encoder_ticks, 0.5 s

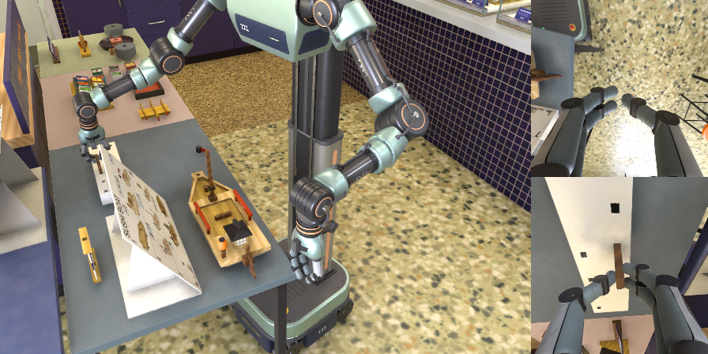R joints 32 18 39 4 -71 3, 540 -469 107, -1 -20 -98, 97 -25 4, 5, tips 0 -11 145, 12 11 146, -12 11 146. L joints -5 48 90 49 -85 -96, 398 494 197, 1 -2 -100, 9 100 -2, 5, tips 0 12 145, 12 -10 146, -12 -11 146. Torso joints 928. Base. Camera 920 1011 1024, -50 -63 -59, -77 63 -2
2414,2258,2495,2097,1239,2086,5,0,-11,145,12,11,146,-12,11,146,1994,2591,3069,2602,1085,961,5,0,12,145,12,-10,146,-12,-11,146,928,0,0,2048

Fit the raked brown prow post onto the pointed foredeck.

2378,2271,2610,2112,1157,2098,0,0,11,133,12,-7,138,-12,-6,138,1993,2591,3069,2603,1086,961,5,0,12,146,12,-10,146,-12,-10,146,928,0,0,2048
